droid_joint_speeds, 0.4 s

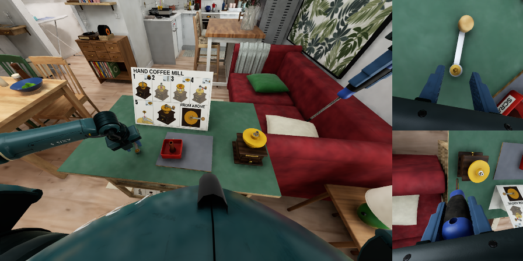R joints 114 69 -83 92 -69 106 16, 434 -362 1243, 11 24 -97, -26 94 20, 32. L joints 57 69 -78 116 -123 71 87, 424 317 907, 26 5 -96, 56 -82 11, 40. Torso joints 468. Base. Head 5 48. Camera 108 7 1394, 67 6 -74, 9 -100 0

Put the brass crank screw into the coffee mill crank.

[0.00, 0.00, 0.00, 0.00, 0.00, 0.00, 0.00, 1.00, -0.08, 0.05, -0.11, 0.25, -0.65, -0.04, -0.07, 0.63, 0.000, 0.000, 0.000, 0.000, 0.00, 0.00]
